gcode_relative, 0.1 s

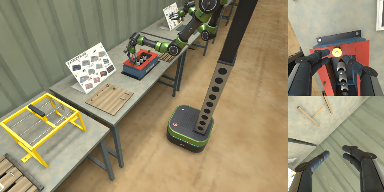R 535 -409 1217, 86 11 -50, 24 78 59, 32, tips 0 -25 146, 12 24 146, -12 24 147. L 643 224 1008, -9 3 -100, 94 -33 -9, 31, tips 0 25 145, 12 -24 146, -12 -24 146. Base. Camera -101 1384 1846, 34 -64 -68, -88 -48 1

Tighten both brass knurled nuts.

T1 G91 G1 X5.5 Y17.5 Z-5.6 A-2.8 B1.6 C5.1 S32.8
T2 G91 G1 X0.0 Y0.0 Z0.0 A0.0 B0.0 C0.0 S31.2
